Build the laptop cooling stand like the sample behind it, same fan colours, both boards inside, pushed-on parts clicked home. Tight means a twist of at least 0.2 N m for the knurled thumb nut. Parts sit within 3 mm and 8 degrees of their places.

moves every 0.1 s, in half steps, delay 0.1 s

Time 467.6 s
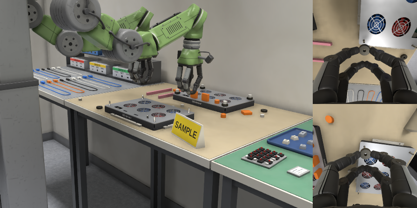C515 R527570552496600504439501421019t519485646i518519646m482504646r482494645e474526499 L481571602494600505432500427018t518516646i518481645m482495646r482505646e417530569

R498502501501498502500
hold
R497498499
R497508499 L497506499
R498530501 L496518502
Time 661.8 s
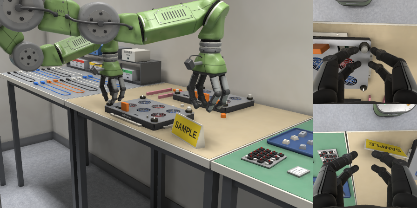C515 R537565484500600500433500574029t518477646i518523647m482523647r482477647e464508458 L457584576504600504433500574024t518519647i518478646m482483646r482517646e391538533

L497486499
L499480498
L501482497
L502488495
hold
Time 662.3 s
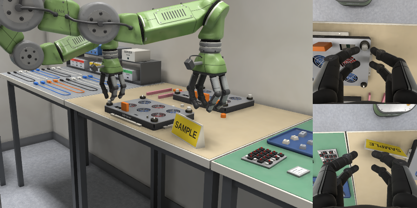C515 R537565484500600500433500574029t518477646i518523647m482523647r482477647e464508458 L457581575504600504433500574021t518519647i518481646m482481646r482518646e391537533

hold
hold
Lt500495500i500505500m500504500r500497500
hold
Lt500495500r500497500
Lt500495500i500505500m500504500r500496500
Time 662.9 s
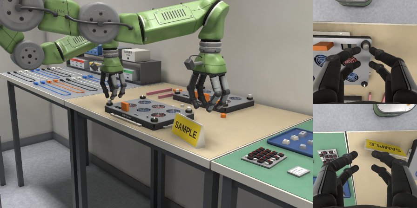C515 R537565484500600500433500574029t518477646i518523647m482523647r482477647e464508458 L457580575504600504433500574013t518514647i518485646m482484646r482516646e391536533

Lt500495500i500505500m500504500
Lt500495500i500505500m500504500r500496500
Lt500495500i500505500m500504500r500496500
Lt500495500i500505500m500504500
Li500505500m500504500r500496500
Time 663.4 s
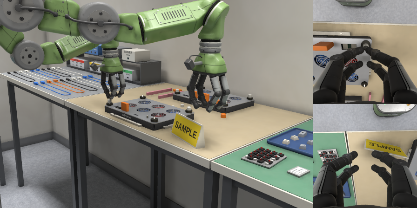C515 R537565484500600500433500574029t518477646i518523647m482523647r482477647e464508458 L457580575504600504433500574000t518507647i518492647m482490646r482511646e391536533

Lm500504501r500496501
L497502499m500504500
L497508499r500496500
L498514501t500495498i500507497m500505498r500496498
L498516501t500492497i500512495m500509496r500492496
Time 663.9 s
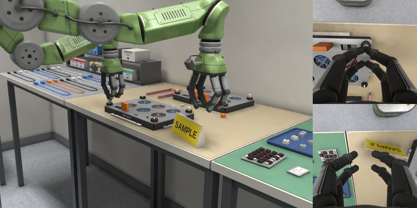C515 R537565484500600500433500574029t518477646i518523647m482523647r482477647e464508458 L457581575504600504433500574000t519506647i518493648m482494647r482507647e391537533

L497522499t500486494i500521490m500517491r500483491
L497528499t499482490i500528484m500524486r500477486
L497530499r500477487
Lt499485492
L496522500m500522487
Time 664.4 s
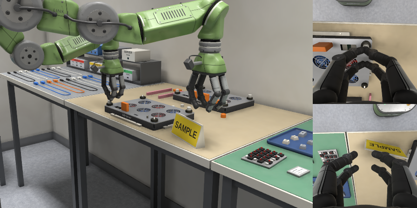C515 R536565483500600500433500574029t518477646i518523647m482523647r482477647e464508458 L458582575504600503433500574000t519503645i518493647m482495646r482506646e392537533

L496514500
L496508500
L496500500
L496498500
hold
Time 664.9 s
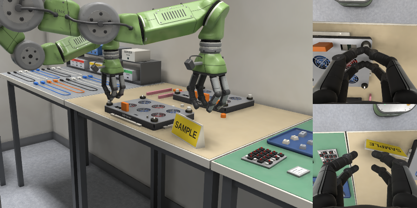C515 R537565484499600500433500574029t518477646i518523647m482523647r482477647e464508458 L458582575503600503433500574000t519503645i518493647m482496646r482506646e392537533

hold
L497498499
hold
L498488501t500487493i500524487m500519489r500481489
L498470501t500498497i500510493m500506495r500493495
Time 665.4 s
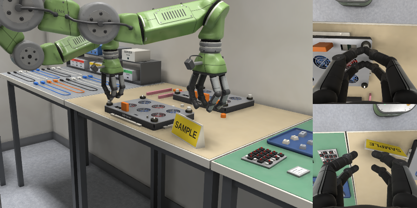C515 R537565484500600500433500574029t518477646i518523647m482523647r482477647e464508458 L458581575504600503433500574000t518503646i518493647m482496646r482506646e391537533

L517458504500486500500t500511500i500494499m500491500r500508500
L546460506500458500500t500515501i500487500m500486501r500513501
L572466510500434500500
L585470511498422501500
L588472512500422500500
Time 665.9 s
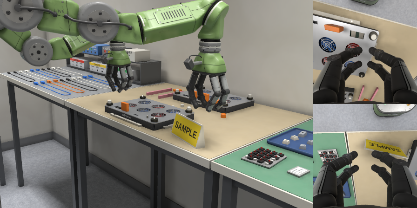C515 R536565484500600500433500574029t518477646i518523647m482523647r482477647e464508458 L468572577502600505412500547019t518518647i518483647m482483646r482517646e405532539

L581474511501426497500
L562486508501440497500
L537506504501462497500
L513516501501482497500
L500510500
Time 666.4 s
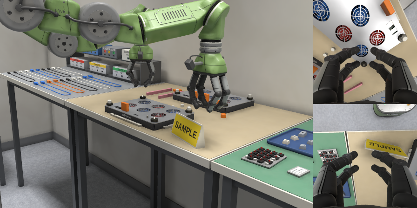C515 R537565484500600500433500574029t518477646i518523647m482523647r482477647e464508458 L485570579499600505400499497022t518519647i518481647m482481647r482519646e418527543

hold
hold
hold
hold
hold
B507497500
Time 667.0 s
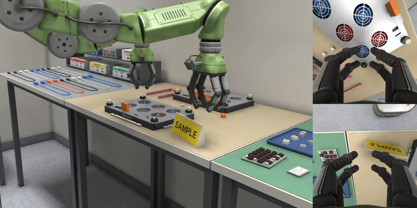C515 R537565484500600500433500574029t518477646i518523647m482523647r482477647e464508458 L485571579500600506400500496022t518519647i518481647m482481647r482519646e418528543

B518493500
B531488499
B540485499
L511506504 B545483499
B545483499
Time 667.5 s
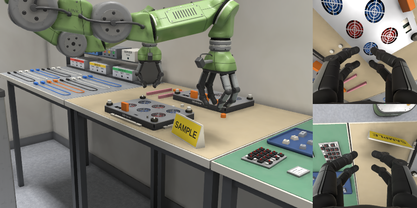C515 R550564489500600500433500574029t518477646i518523647m482523647r482477647e480508464 L498570584500600506400501497022t518519647i518481647m482481647r482519646e434528550

B542484499
B534487500
B522491500
hold
hold
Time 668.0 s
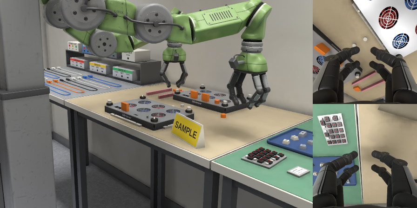C515 R569565496499600500433499575029t518477646i518523647m482523647r482477647e495508469 L518571591500600505400500497022t518519647i518481647m482481647r482519646e449528555

hold
hold
hold
hold
hold
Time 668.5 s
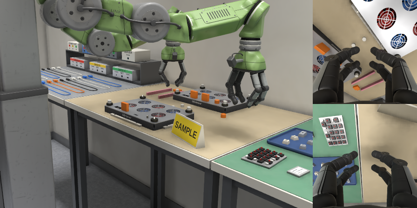C515 R567565495500600500433500575029t518477646i518523647m482523647r482477647e495508469 L516571591500600506400500497022t518519647i518481647m482481647r482519646e449528555

hold
hold
hold
hold
L498512501
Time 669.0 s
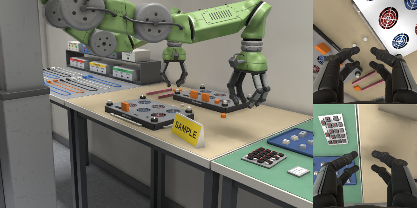C515 R567565495500600500433500575029t518477646i518523647m482523647r482477647e495508469 L516571591500600506400500497022t518519647i518481647m482481647r482519646e449528555

L498528501
L497540499
L496542500
L496538500
L496528500499498498500
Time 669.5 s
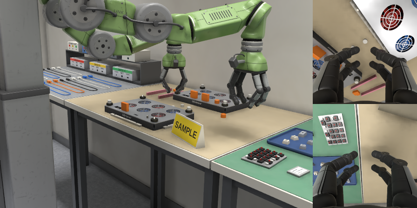C515 R568565495500600500433500575029t518477646i518523647m482523647r482477647e495508469 L516579591500600505400500497022t518519647i518481647m482481647r482519646e448531554

L497514499
L497504499500500500500
hold
hold
L497512499
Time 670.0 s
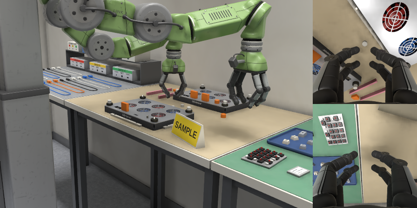C515 R568565495500600500433500575029t518477646i518523647m482523647r482477647e495508469 L516582591500600505400500496022t518519647i518481647m482481647r482519646e447531554

L498528501
L498538501
L498538501
L497532499
L497526499
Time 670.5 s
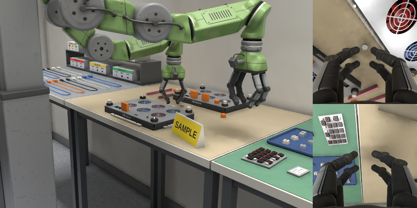C515 R568565495500600500433500575029t518477646i518523647m482523647r482477647e495508469 L516590591499600505400500496022t518519647i518481647m482481647r482519646e447532554

L497516499
hold
L496500500
Lt500499500
Lt500497500i500503500m500503500r500498500
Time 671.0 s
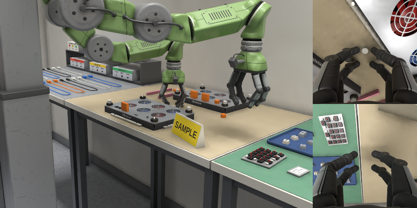C515 R568565495500600500433500575029t518477646i518523647m482523647r482477647e495508469 L516593591500600505400500496022t518519647i518481647m482481647r482519646e447533554

Lt500495500i500505500m500505500r500495500
Lt500495500
Lt500495500i500505500m500505500r500495500
Lt500495500i500505500m500505500r500495500
Lt500497500i500502500m500505500r500495500
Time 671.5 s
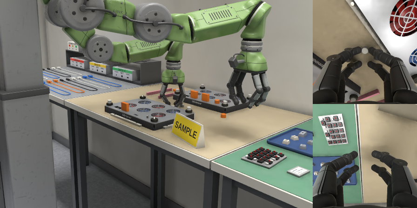C515 R568565495500600500433500575029t518477646i518523647m482523647r482477647e495508469 L516593591500600505400500496012t518514647i518485647m482488647r482513647e446533554

Lt500500499i500500499m500505500r500495500
Li500500499m500505500r500495500
Lm500505500r500495500
Lt500499500i500502500m500501500r500499500
Lt500492497i500511496m500510495r500491495
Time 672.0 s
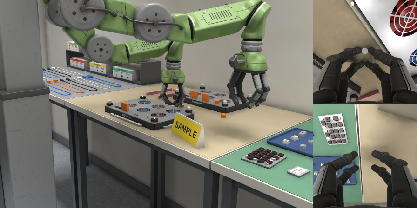C515 R568565495500600500433500575029t518477646i518523647m482523647r482477647e495508469 L516593591500600505400500496013t518514646i518485646m482493647r482507647e446533554

Lt500485494i500520491m500519489r500481489
L498496501t500481491i500526487m500524485r500476486
L498476501500502500500t500485493i500521490m500520489r500481489
L494452502500508500500t500491497i500513495m500512495r500489495
L477428508500530500500t500493497i500510496m500509496r500491496
